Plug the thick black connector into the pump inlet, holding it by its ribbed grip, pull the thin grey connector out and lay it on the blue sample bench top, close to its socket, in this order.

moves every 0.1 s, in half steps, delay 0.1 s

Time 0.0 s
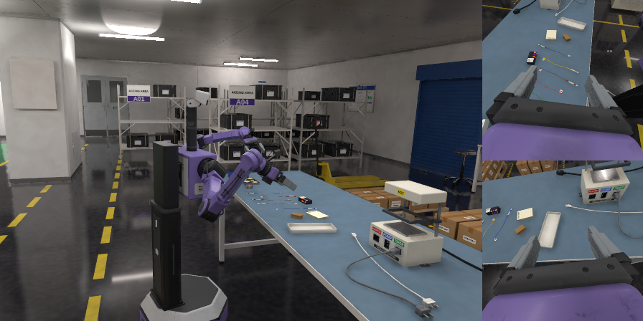C511 R556597610578556528536496407094e468632622 L532593803540552425409514461094e429583858

hold
R500494500 L500496500
R500482500e500482500 L500482500e500482500
R500466500e500464500 L500464500e500464500
R498450500e500450500 L498448500e500450500
R498438500e504444498 L498440500e502446498
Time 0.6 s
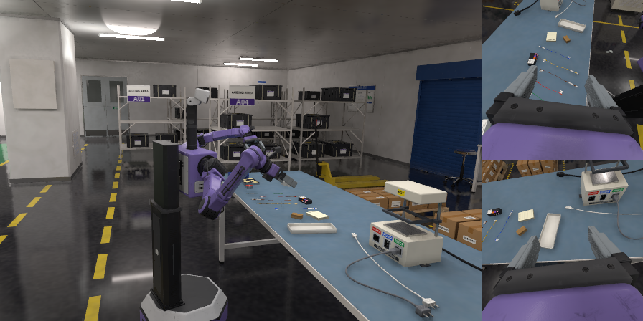C511 R556592610578556528536497407094e468626622 L532587803540552425409514461094e429577858

R500442500e502446498 L500444500e500448498
R500448500e502450498 L500448500e500450500
R500456500e500454500 L500456500e500454500
R500454500e500454500 L500454500e500454500
R500458500e498456502 L500458500e500456500
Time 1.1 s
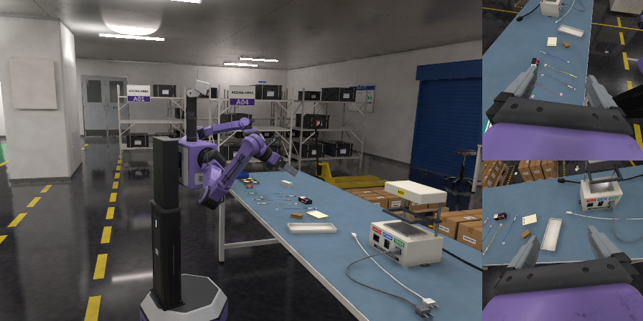C511 R556579610578556528536497407094e469614622 L532575803540552425409514461094e429566858

R500468500e497464504 L500468500e498460502
hold
hold
R500500500
hold
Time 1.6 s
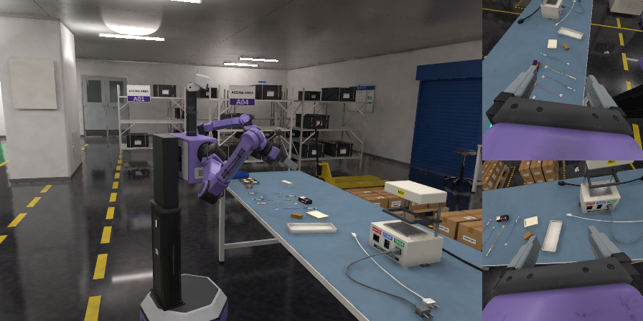C511 R556576610578556528536496407094e468610622 L532571803540552425409514461094e429561858

hold
hold
hold
B501500496
B502500491
B504500485
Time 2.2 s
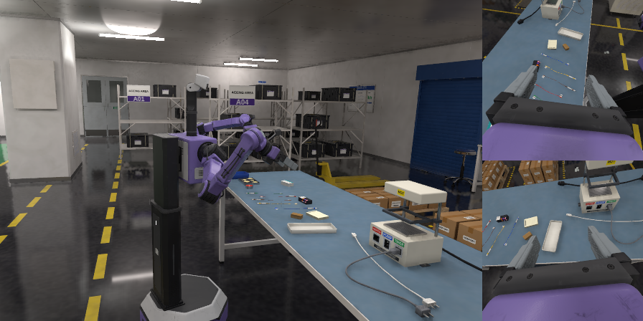C511 R555575609578556527535496406094e468610622 L533571802539552424409514462094e431561858

R500500500 B505500479
B506500473
R498500498 B507500467
L500498498 B509500463
B510500457
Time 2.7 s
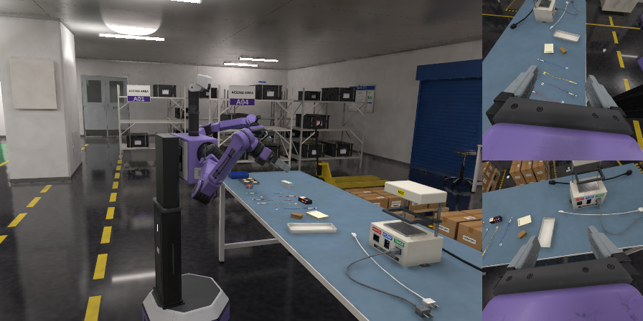C511 R546575599580556520527496404094e461610620 L541571793533552421406514470094e442561859

B512500452
B513499447
L502500498 B514499443
B514499439
R498500498 L500500498 B515499435
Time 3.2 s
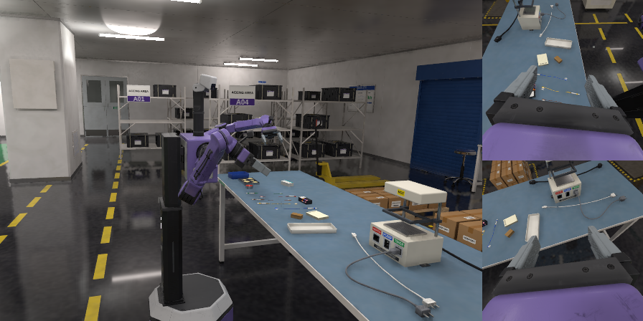C511 R525575581583556505508497400094e446610618 L557571772517552416402514489094e471561855

B517499431
B518499427
B518499424
B519499421
B520498419
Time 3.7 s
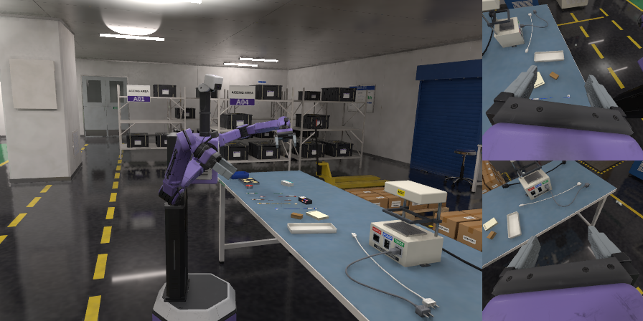C511 R491575563581556483482497402094e425610619 L572571739495552415402514515094e509561842

B520498416
L500500498 B520498415
R498500500 B521498415
B521498413
B521498412
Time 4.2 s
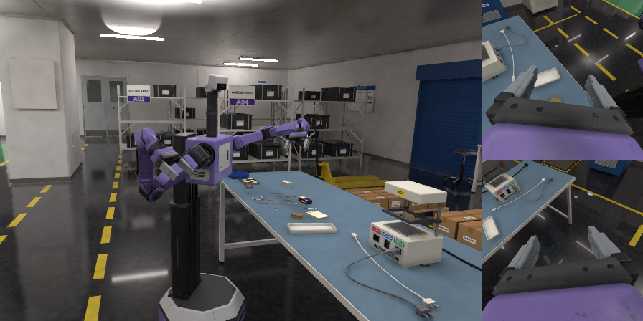C511 R445575554572556459453497412094e400610627 L577571697469552421411514544094e549561815

B521498412
B521498412
B521498412
B521498413
B521498415
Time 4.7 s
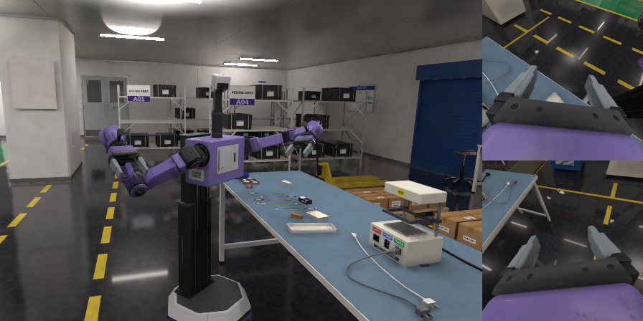C511 R393575562553556436425497434094e375610648 L566571649443552437433514573094e584561764

B520498417
B519498419
B519498421
B519498423
B518498426
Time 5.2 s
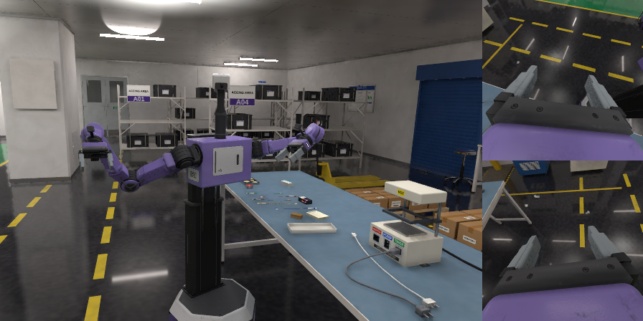C511 R357575579534556424410497457094e364610666 L547571617428552455455514588094e595561728

L502500500 B516498430
R500498500 B515498434
R500498500 B515498438
B514498442
B513498446
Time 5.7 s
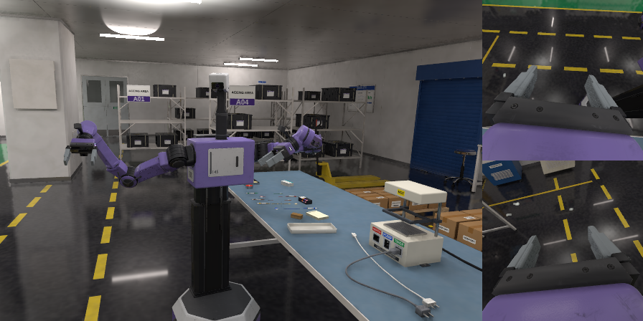C511 R327575606512556418402497483094e357610689 L521571591418552476480514597094e596561681

B512499451
B511499456
B509499461
R502500500 L502500502 B508499465
B506499470
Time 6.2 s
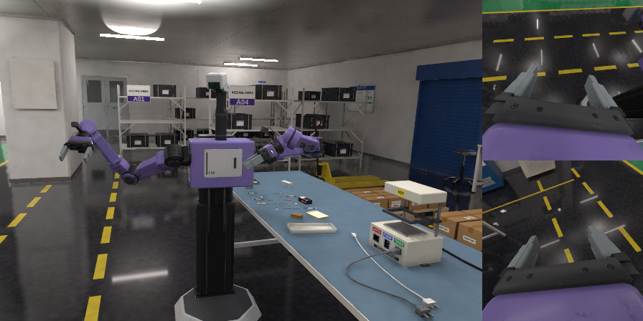C511 R314575624499556417400497498094e356610702 L503571580416552489495514599094e590561657

B505499476
B504499481
B503499487
R502498498 L502500502 B501499493
B502499500
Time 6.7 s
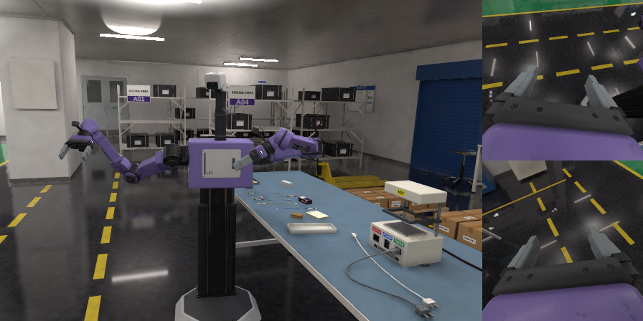C511 R310576632495556417400497504094e356610707 L496571576415552494501514599094e588561648

L502498502 B507499508
B515499520
R501502494 L503502494 B523500533
R503502490 B531500546
R505500491 B538501557
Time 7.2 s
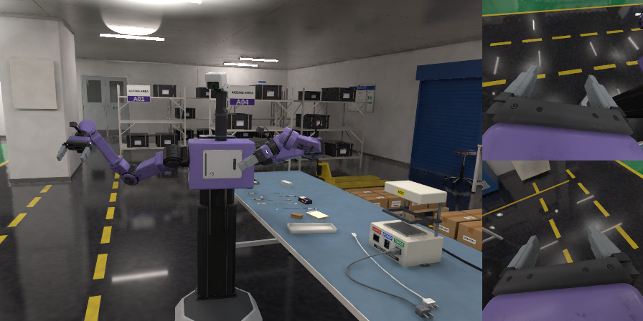C511 R314575618498556417400497500094e357610698 L503570571416552490497514599094e591561646

R505498495 L506502497 B544502567
B550504575
B555505580
R505500495 B559505583
L504502500 B562506585
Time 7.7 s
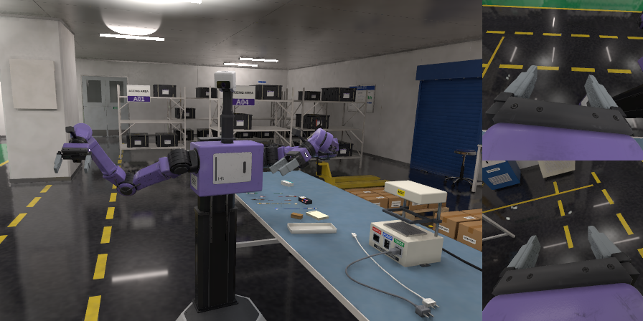C511 R349576551520556420403497474094e371610638 L544571555421552468471514595094e610561651

L504500501 B565507588
B567507589
B567507586
B566507585
B565507582
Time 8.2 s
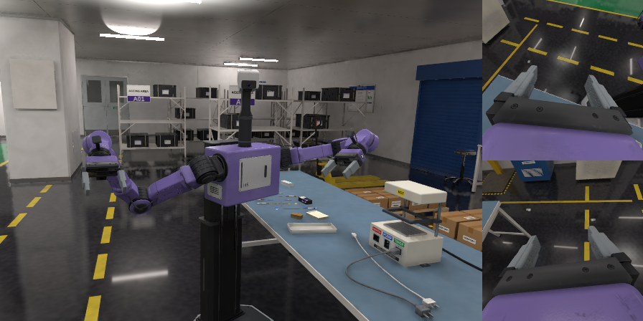C511 R407576492541556428415497448094e398610587 L592571550433552447446514583094e626561660

B563507576
B559506571
B554505564
R497498504 L496498502 B549505557
B543504551
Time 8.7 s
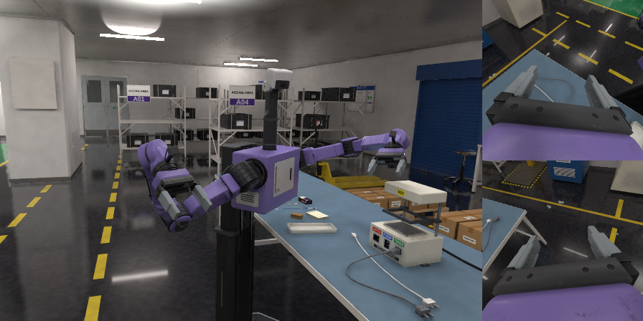C511 R477576452559556442432497427094e444610539 L639571559450552431425514565094e642561674

R494498503 B537503542
B530503533
L496498500 B522502524
R494498503 B514502514
R490498503 L492498499 B507502504
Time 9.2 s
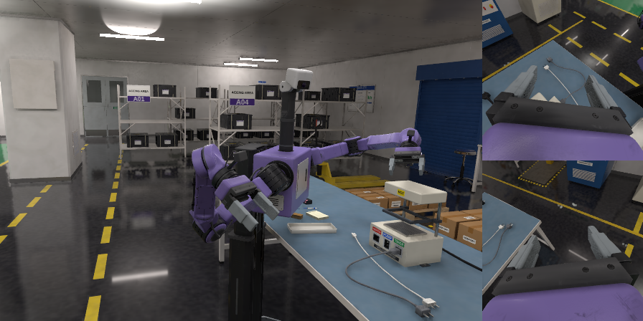C511 R517575439567556451443496418094e475610519 L662571568460552425417514554094e649561684

R490500501
hold
hold
hold
hold
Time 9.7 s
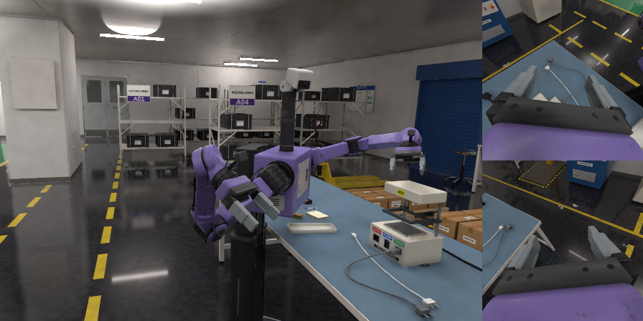C511 R516575439567556451443497418094e477610518 L662571567460552425417514554094e650561683

hold
hold
hold
hold
L502500500
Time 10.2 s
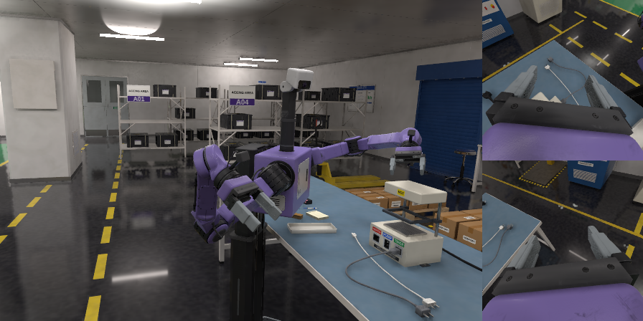C511 R517575439567556452444497418094e477610518 L662571568461552424416514553094e650561684

hold
R509496511498496500500 L508498515502498500500 B500500500
R535488538494484501500 L529494553506496499500
R559478567490472501462 L553490590508492499472
R573472584488464501500 L566490613510490499500
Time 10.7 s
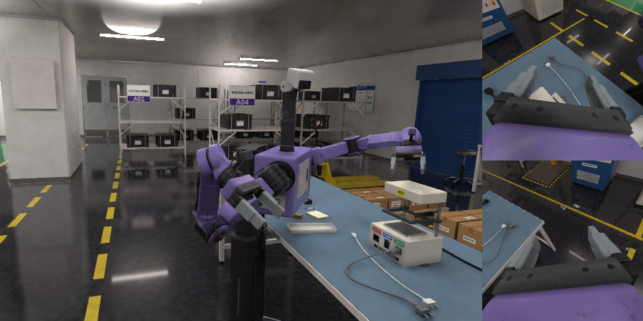C511 R523574444571555456451494413079e478611518 L667570575463555425415513551086e649560688

R575470588488462501500 L569492619512488501500
R575474586488462501500 L568494615514488500500
R574476582488462501500 L568500611514488500500
R575476584488462501500 L568504611514488498500
R573474586488462501500 L568508615514488498500
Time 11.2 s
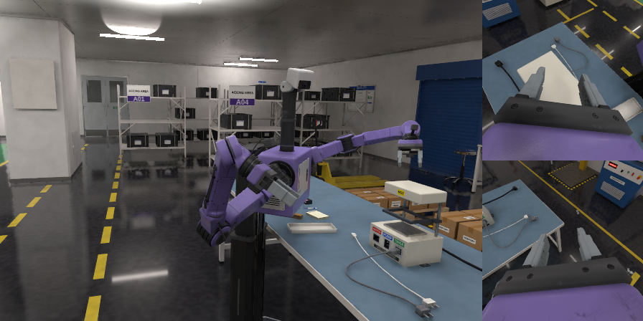C511 R540568463580553473478484404056e480612516 L683569602470562427410508544066e644560700

R573472588488462501500 L569512617514488498500
R573472586488462501500 L566520615516488500500
R573474584488462501500 L566528613516488500500
R572474582488462501500 L566536609516488500500
R570470576488462501500 L566544609516486498500
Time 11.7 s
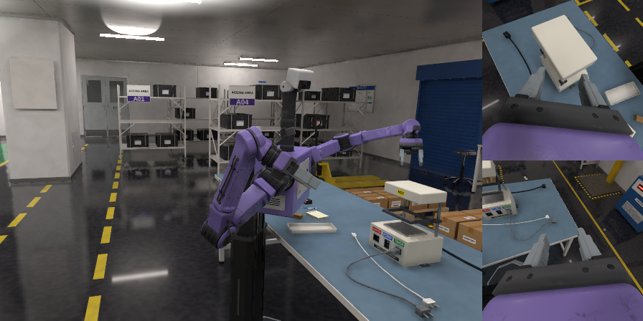C511 R555562481585552490504475403056e484611511 L697573625477569431407505536066e641560704

R569464572488462501500 L563552607516486498500
R571462568488462501500 L561564603516486498500
R571460570488462501500 L558574598516486498500
R573464572488462501500 L555584590516486500500
R574466578488462501500 L551592584516486500500
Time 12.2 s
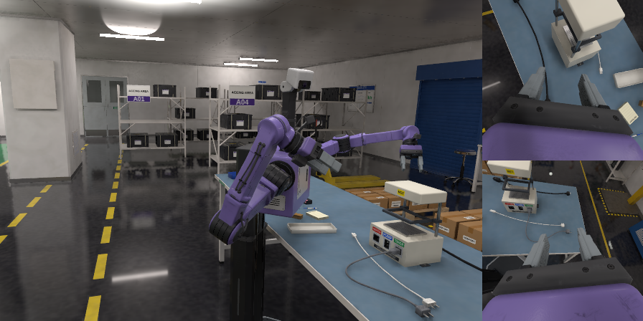C511 R572554498583554510533467412056e491602499 L711587649485577437404502526066e641561706

R575470584488462499500 L546600577516486498500
R573474588488464499500 L541606570516488498500
R571478590490464499500 L536612564514488498500
R568484594490464501500 L533616556514488498500
R564490597490462501500 L528620549512488499500
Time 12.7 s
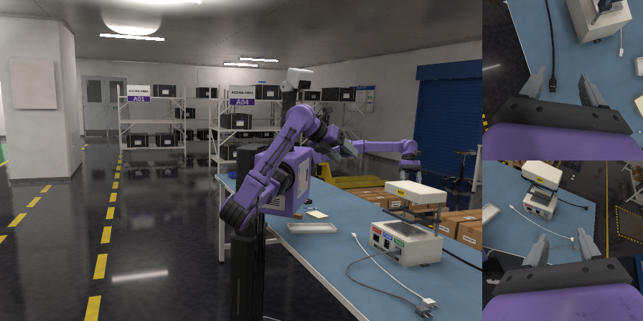C511 R589548517577557529557460428056e499587490 L721611666491583445401500517066e643567705

R562492597488462499500 L525622541512488499500
R562490595488462499500 L520624536512490499500
R554488582490468499500 L518610530510492499500
R537490554494478501500 L510576519506494499500
R519494526498488498500 L505540509
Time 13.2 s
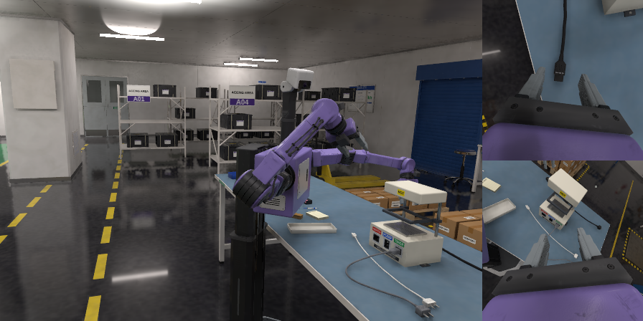C511 R603546539565563543576455452056e510566486 L727640675495588452400499509066e646578701

L500512502502498498500
hold
hold
hold
hold
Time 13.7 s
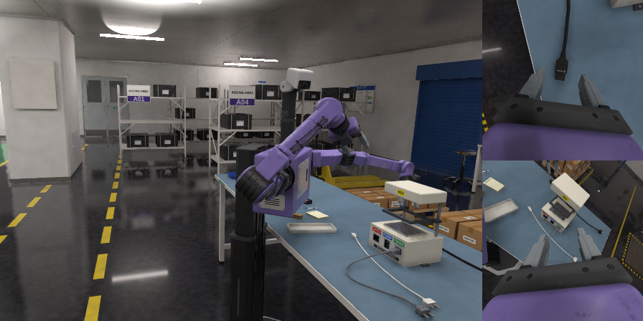C511 R604545540564562545576454454056e511565486 L727641675497588453400500508066e646579701

hold
L499532492
L498564482502498500500
L499584478
L502578480
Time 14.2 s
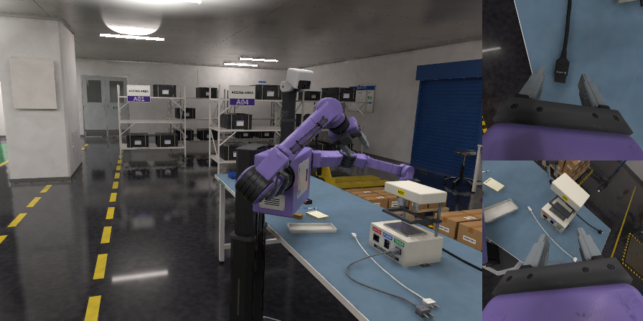C511 R604545540565562545576454454056e511565486 L727650673497589454400500507066e647583699

L500564484500498500500
L498548486
L499532490
L499522492
hold
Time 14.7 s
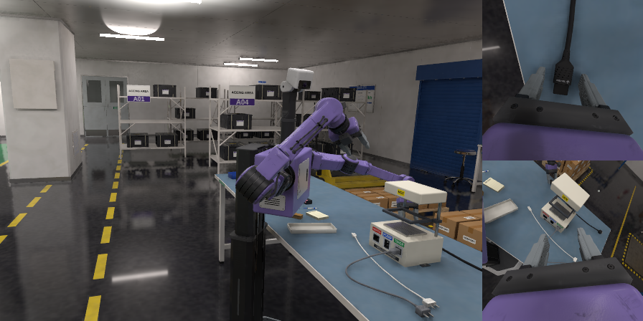C511 R604545540565562545576454454056e511565486 L727661670497589454400500506066e648588696

hold
hold
hold
L500500500500500500460
L500500500500500500460
L500500500500500500460
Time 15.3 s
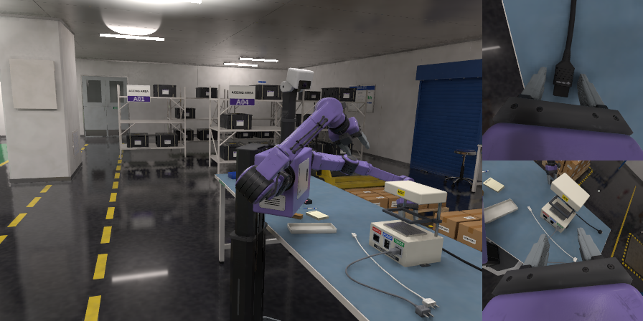C511 R604545540564562545576454454056e511565486 L727662669497589454400500506045e648588695

L500500500500500500467
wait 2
L500478496
L499438490498498498500
L500402484494494497500
L497384476487492496500
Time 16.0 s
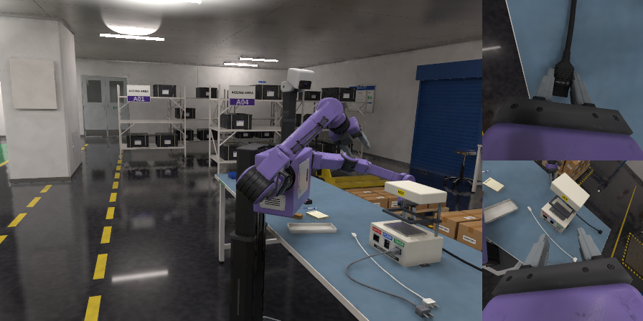C511 R604545540564562545576454454056e511565486 L727655668498588453400501505033e647586697

L496382470482490498500
R500500500 L496382466478490505500
L495386462479490513500
L495386458480490515500
L490388453480490515500
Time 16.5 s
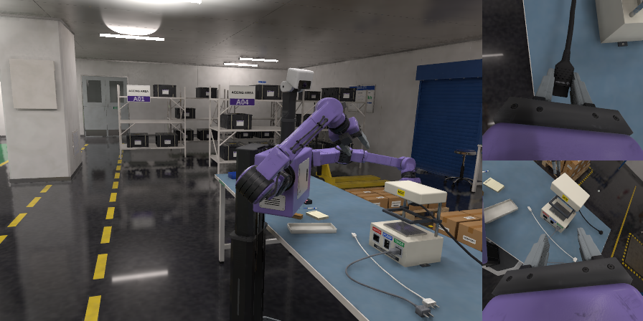C511 R604545540564562545576454454056e511565486 L726626660500581441400497496033e643575705

L486388451478492515500
L484390450480494517500
L481392446480496517500
L479396442482498516500
L475398441482498516500
